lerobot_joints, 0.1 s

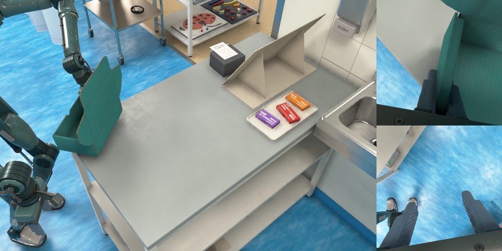R joints 66 52 -52 69 69 -101 0, 535 -432 982, 1 0 -100, 17 -99 0, 63. L joints 94 30 -116 100 62 -58 -104, 533 113 910, 43 -3 -90, -11 -99 -2, 9. Torso joints 432. Base. Camera 1016 -845 1888, -11 67 -73, 99 15 -1
{"right_j1.pos": 66.3, "right_j2.pos": 52.1, "right_j3.pos": -52.2, "right_j4.pos": 69.1, "right_j5.pos": 69.3, "right_j6.pos": -101.4, "right_j7.pos": 0.2, "right_grip.pos": 57, "left_j1.pos": 94.2, "left_j2.pos": 30.0, "left_j3.pos": -115.6, "left_j4.pos": 100.1, "left_j5.pos": 61.9, "left_j6.pos": -58.2, "left_j7.pos": -104.1, "left_grip.pos": 8, "t1.pos": 431.7, "forward.pos": 0.0, "left.pos": 0.0, "turn_left.pos": 0.0}

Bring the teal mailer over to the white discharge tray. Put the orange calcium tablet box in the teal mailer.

{"right_j1.pos": 66.2, "right_j2.pos": 52.2, "right_j3.pos": -52.2, "right_j4.pos": 69.3, "right_j5.pos": 69.4, "right_j6.pos": -101.3, "right_j7.pos": 0.3, "right_grip.pos": 57, "left_j1.pos": 94.3, "left_j2.pos": 30.1, "left_j3.pos": -115.6, "left_j4.pos": 100.2, "left_j5.pos": 61.9, "left_j6.pos": -58.1, "left_j7.pos": -104.1, "left_grip.pos": 4, "t1.pos": 431.7, "forward.pos": -4.4, "left.pos": -14.5, "turn_left.pos": 1.5}
